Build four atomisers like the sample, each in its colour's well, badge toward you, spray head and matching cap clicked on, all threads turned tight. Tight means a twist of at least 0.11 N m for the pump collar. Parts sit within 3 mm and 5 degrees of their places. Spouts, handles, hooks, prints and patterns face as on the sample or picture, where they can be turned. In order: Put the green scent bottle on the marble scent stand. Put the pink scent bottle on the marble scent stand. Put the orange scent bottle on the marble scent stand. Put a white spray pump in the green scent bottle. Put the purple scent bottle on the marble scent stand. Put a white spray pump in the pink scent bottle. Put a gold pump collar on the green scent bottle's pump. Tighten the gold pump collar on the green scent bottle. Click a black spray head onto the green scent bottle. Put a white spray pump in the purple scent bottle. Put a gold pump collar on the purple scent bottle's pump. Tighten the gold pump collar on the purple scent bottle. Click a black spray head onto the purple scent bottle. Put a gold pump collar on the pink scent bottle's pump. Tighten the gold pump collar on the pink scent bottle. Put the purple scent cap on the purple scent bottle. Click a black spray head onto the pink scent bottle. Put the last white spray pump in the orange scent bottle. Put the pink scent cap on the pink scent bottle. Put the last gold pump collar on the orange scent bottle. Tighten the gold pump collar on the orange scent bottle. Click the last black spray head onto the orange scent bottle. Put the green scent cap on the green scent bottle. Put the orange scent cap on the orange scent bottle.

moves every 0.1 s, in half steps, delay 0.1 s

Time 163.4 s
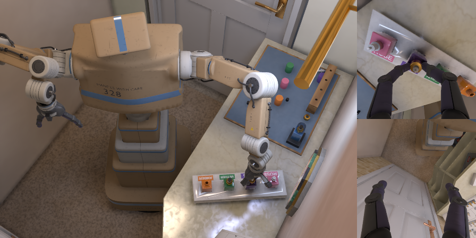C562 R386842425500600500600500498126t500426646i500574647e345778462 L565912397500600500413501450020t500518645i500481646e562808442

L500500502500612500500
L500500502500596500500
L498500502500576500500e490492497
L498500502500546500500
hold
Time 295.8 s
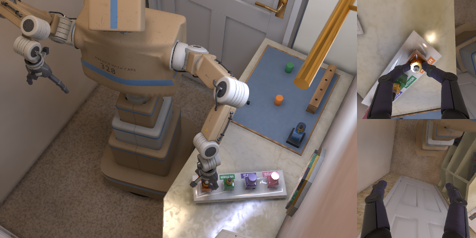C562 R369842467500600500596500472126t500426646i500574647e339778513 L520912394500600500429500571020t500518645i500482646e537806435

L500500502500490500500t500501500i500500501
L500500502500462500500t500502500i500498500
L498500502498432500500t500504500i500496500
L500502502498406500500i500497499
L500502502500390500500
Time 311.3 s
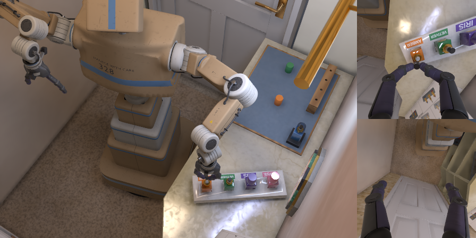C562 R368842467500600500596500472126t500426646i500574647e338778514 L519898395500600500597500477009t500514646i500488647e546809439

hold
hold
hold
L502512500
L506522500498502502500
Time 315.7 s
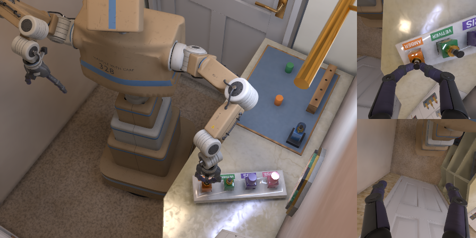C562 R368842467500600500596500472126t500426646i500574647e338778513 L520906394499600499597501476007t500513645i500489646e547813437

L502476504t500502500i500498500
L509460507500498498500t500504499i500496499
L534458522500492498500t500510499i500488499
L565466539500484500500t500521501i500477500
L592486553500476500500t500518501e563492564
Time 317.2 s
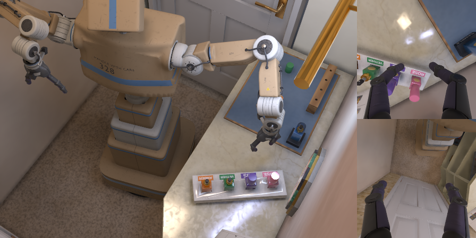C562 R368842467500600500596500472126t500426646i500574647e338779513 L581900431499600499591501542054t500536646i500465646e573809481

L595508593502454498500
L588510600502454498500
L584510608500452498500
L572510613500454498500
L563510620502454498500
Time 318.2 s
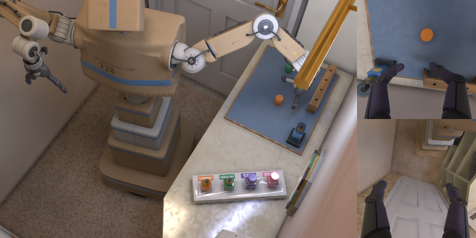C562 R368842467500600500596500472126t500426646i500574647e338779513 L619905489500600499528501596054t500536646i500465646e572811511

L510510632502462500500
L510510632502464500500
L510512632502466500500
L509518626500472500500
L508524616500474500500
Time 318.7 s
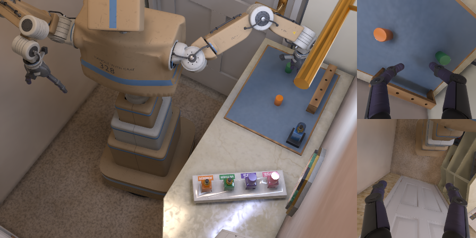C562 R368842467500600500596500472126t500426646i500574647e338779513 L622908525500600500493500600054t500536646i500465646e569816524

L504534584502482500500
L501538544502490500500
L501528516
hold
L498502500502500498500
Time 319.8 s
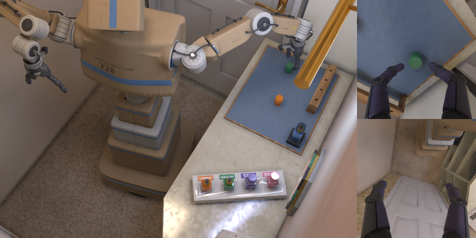C562 R368842467500600500596500472126t500426646i500574647e338779513 L623916544500600500479500598054t500536646i500465646e571827527

hold
hold
L500512498t500495500i500505500
L500526498
L500538498i500505500
L498544498t500495500i500505500
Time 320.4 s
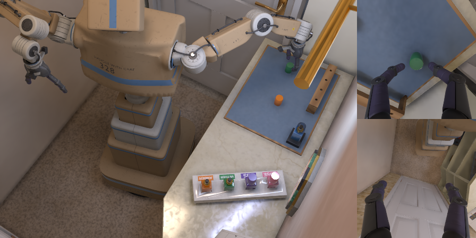C562 R368842467500600500596500472126t500426646i500574647e338779513 L624918543500600500479500598048t500533646i500468646e571829527

L498538498t500495500i500505500
L500524500i500505500
L498512502t500495500i500505500
Lt500496500i500505500
Lt500496500i500505500
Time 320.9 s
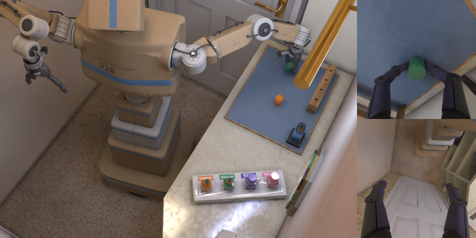C562 R368842467500600500596500472126t500426646i500574647e338779513 L624926543500600500479500598035t500526646i500474646e572834527

L500496500t500498500i500501500
L498480498t500497499i500505499
L493462490500502500500t500494498i500510497
L478452470500506502500t500492497i500514495
L464452440500514500500i500513496
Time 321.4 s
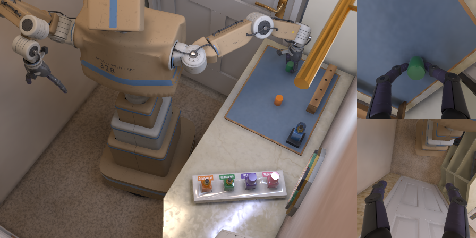C562 R368842467500600500596500472126t500426646i500574647e338779513 L623922542500600500479500598030t500524646i500477647e571831527

L450462413500522500500t500491498i500513496
L440470392500528500500e475412488
L433478385500532500500e483406459
L429484383498532502500e489424453
L429484383496534502500e491444457
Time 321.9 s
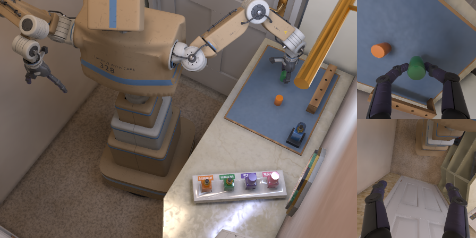C562 R368842467500600500596500472126t500426646i500574647e338778513 L611912519501600501500499600029t500523646i500478646e565809527

L431482385498538502500e493458460
L434482387498540502500e495468460
L433482383498540502500
L434482387498540502500
L434482387498542502500
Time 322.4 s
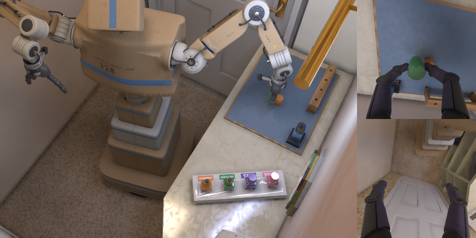C562 R368843467500600500596500472126t500426646i500574647e338779513 L593907487501600501534499594029t500523646i500478646e564798515

L434482387498542502500
L434482387498542502500
L436482388498542500500
L436482386498540500500
L434482387498540500500
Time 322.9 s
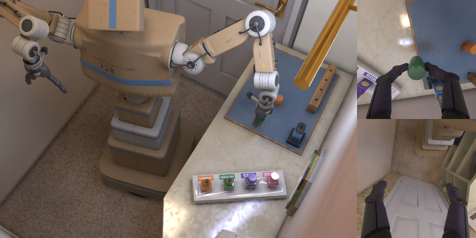C562 R368843467500600500596500472126t500426646i500574647e338779513 L576902456501600501568499574029t500523646i500478646e566796496

L433480385498540502500
L436480386498538502500
L436480386498536500500e473502404
L433480385498534500500e455494399
L431480385498532500500e441492402
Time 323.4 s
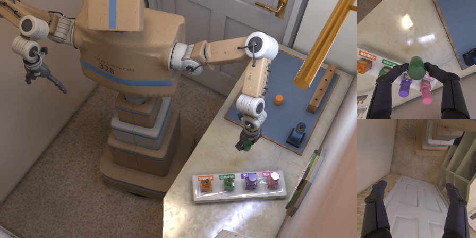C562 R368842467500600500596500472126t500426646i500574647e338778513 L559897425501600501589499546029t500523646i500478646e563798472

L434486389496528502500e433496409
L438496398496526502500
L456514425498518500500
L475528458498510500500
L491522483
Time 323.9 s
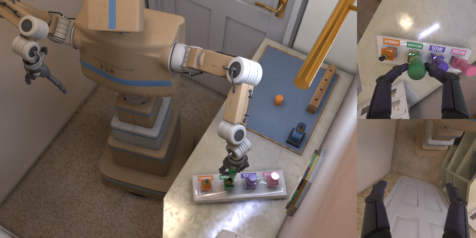C562 R368843467500600500596500472126t500426646i500574647e338779513 L544895398501600502597499523029t500523646i500478646e547798448

hold
hold
hold
L498500502498500500500
hold
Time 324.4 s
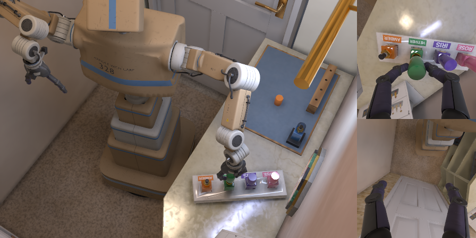C562 R368842467500600500596500472126t500426646i500574647e338779513 L542898395500600501598500521029t500523646i500478646e546800445

L500504502t500484494i500521492
L500510502498500498500t500476489i500533485
L498518504t500474488i500536483
L498526504i500536482
L500528502i500537482
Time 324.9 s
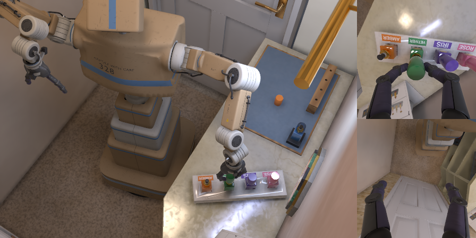C562 R368842467500600500596500472126t500426646i500574647e338779513 L542900395501600499598499521027t500521645i500478646e547801445

L500526502
L498522502
L498520502
L500518502
L500516502
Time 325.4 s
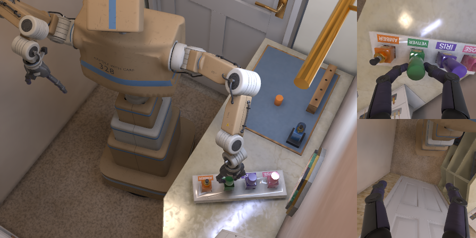C562 R368842467500600500596500472126t500426646i500574647e338779513 L542907395501600499598499521027t500521645i500478646e547805443

L498516502
L498518502
L500518502
L500522502
L500524502
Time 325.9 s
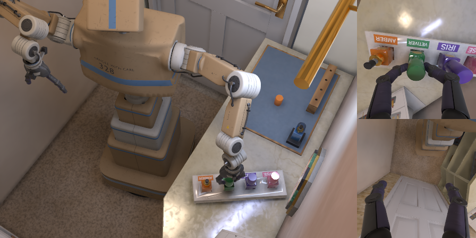C562 R368842467500600500596500472126t500426646i500574647e338779513 L542910395501600499598499521027t500521645i500478646e548806442

hold
L500516502
L500506502
L500498502
L500490502
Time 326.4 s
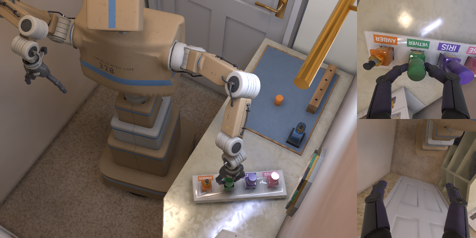C562 R368843467500600500596500472126t500426646i500574647e338779513 L542910395501600499598499521027t500522645i500479645e547807441

L500488502
hold
hold
hold
hold
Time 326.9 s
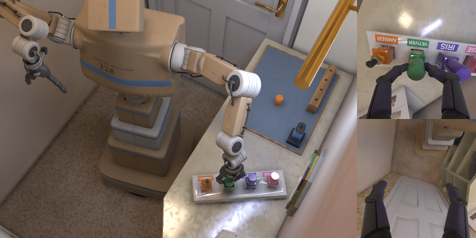C562 R368842467500600500596500472126t500426646i500574647e338779513 L542908395501600499598499521027t500522645i500478646e548806442

L500506502
L500514504
L498512504
hold
hold
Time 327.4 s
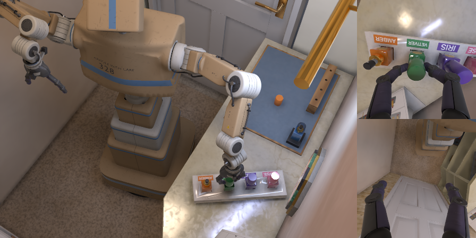C562 R368842467500600500596500472126t500426646i500574647e338779513 L542910395501600499598499521027t500522645i500478646e548806442

hold
Lt500487496i500520493
L500498502t500499500i500501500
L500480502t500502500i500498500
L500460502t500504500i500496500
L501442508t500510500i500490500
L507440520500498500500t500513500i500488500
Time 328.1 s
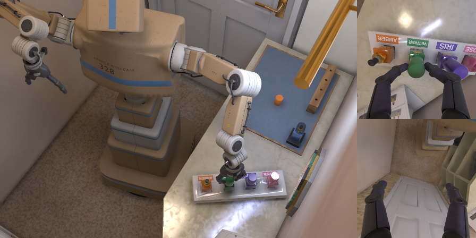C562 R368843467500600500596500472126t500426646i500574647e338779513 L542906395501600499598499521033t500525645i500475646e548804443

L527456546500490498500t500509500i500491500
L548480575502484500500
L559500594502478500500t500500501e558494574
L564512604502474500500e558500584
L566518607502470500500e553504588
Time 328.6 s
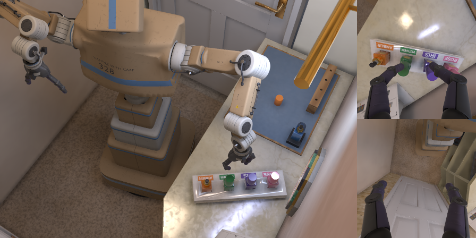C562 R368842467500600500596500472126t500426646i500574647e338778513 L551896409501600499595499532055t500536646i500465646e557799459

L566520609502468500500e541502591
L566518609502466500500e527496590
L566516609502464500500e514490587
L566516609502462498500e506488584
L566518607500464498500e497488574
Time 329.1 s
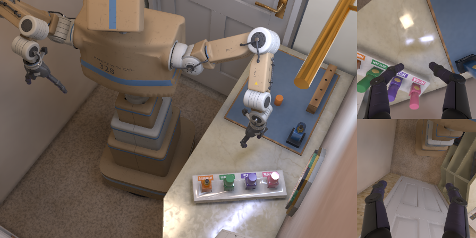C562 R368842467500600500596500472126t500426646i500574647e338779513 L569901438500600499581500558054t500536646i500465646e567799484

L566518607500464500500e495490573
L566516609502464500500t500501500
L566516609502464500500
L566516607502466500500
L568518609500468500500
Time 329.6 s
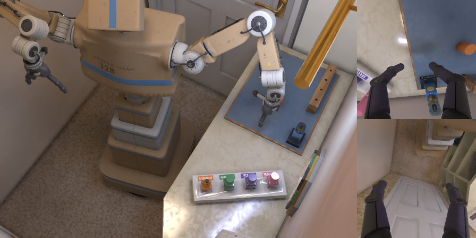C562 R368843467500600500596500472126t500426646i500574647e338778513 L586905466500600499558501582055t500536646i500465646e567798503

L566518609500470498500
L560524602502474498500
L555530594502478500500
L539538565502484500500
L521540535502492498500
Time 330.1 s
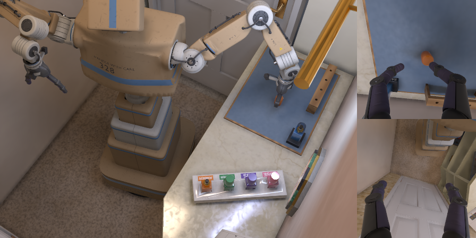C562 R368842467500600500596500472126t500426646i500574647e338778513 L603911493499600499535501594055t500536646i500465646e567803514

L507528514
hold
hold
hold
L498512500t500495500i500504501
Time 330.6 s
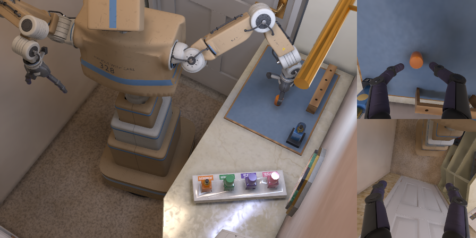C562 R368842467500600500596500472126t500426646i500574647e338778513 L606916498500600500531500595055t500536646i500465646e569807515

L498524500
L498536500t500495500i500505501
L498542502t500494500i500505500
L498538502t500494500i500506500
L498524502t500494500i500506500
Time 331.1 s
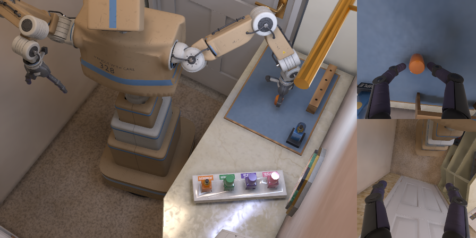C562 R368842467500600500596500472126t500426646i500574647e338778513 L606923498500600500531500595045t500531646i500470647e572812515

L498512502t500494500i500506500
Lt500494500i500506500
Lt500494500i500506500
L498498502t500497499i500505499
L498480500t500495497i500510496
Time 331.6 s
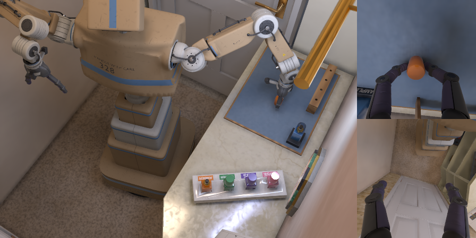C562 R368842467500600500596500472126t500426646i500574647e338778513 L606926498500600500531500595031t500523647i500475648e572814514

L494462494t500491496i500515494
L476452476498506500500i500514495
L456452453498514500500
L437460428500522500500
L423468411500528500500
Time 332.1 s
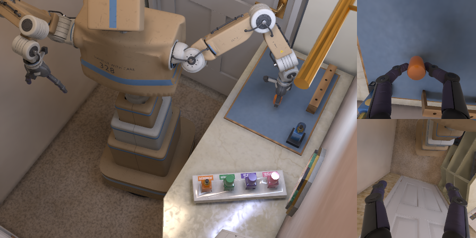C562 R368842467500600500596500472126t500426646i500574647e338778513 L602917492500600499536500593030t500523646i500477646e569806514

L419474406500532500500
L417478404500534502500
L415478402500538502500
L415478402498540502500
L415476404498540500500
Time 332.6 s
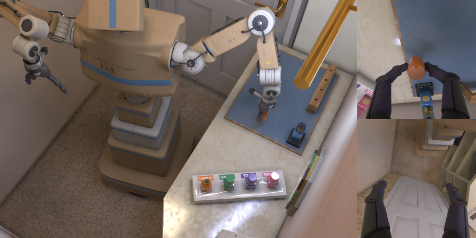C562 R368843467500600500596500472126t500426646i500574647e338778513 L580909467501600501562499579030t500523646i500477646e568799503

L415476402498542500500
L417476404498542502500
L417476404498542502500
L415476402498542500500
L414476400498542500500
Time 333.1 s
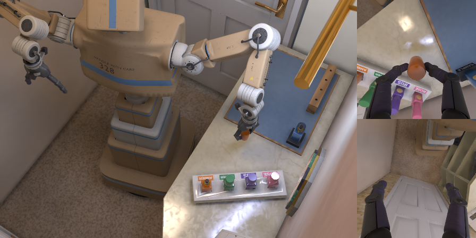C562 R368843467500600500596500472126t500426646i500574647e338778513 L559903441501600500587499550030t500523646i500477646e568800483

L417476402498540502500e463498404
L417474402498538502500e439480406
L415474402498536502500e423472409
L415476402498534502500
L415482404498532500500e418492420
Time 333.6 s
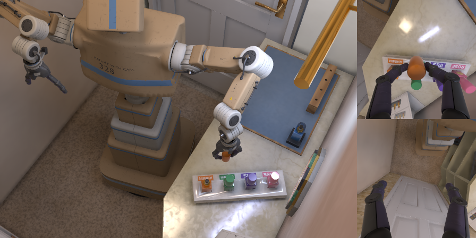C562 R368843467500600500596500472126t500426646i500574647e338778513 L537896414501600501599499516030t500523646i500477646e556799457

L421492412496526500500e433516429
L443512438496518502500e454524445
L469526466498510502500e473520466
L489520487
L496508496
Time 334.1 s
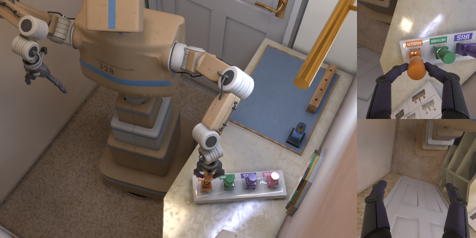C562 R368842467500600500596500472126t500426646i500574647e338778513 L520897395501600501600499496030t500523646i500477646e541802440

hold
hold
L500500502498500500500
hold
L500504504t500484494i500522492
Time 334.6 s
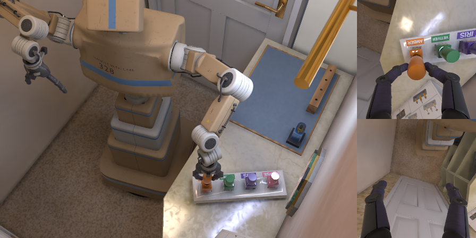C562 R368843467500600500596500472126t500426646i500574647e338778513 L520898394500600500600500496030t500523646i500477646e541802439

L502512504t500475490i500533485
L502522502t500474488i500536482
L500528502t500475489
L498530502i500537482
L498526502
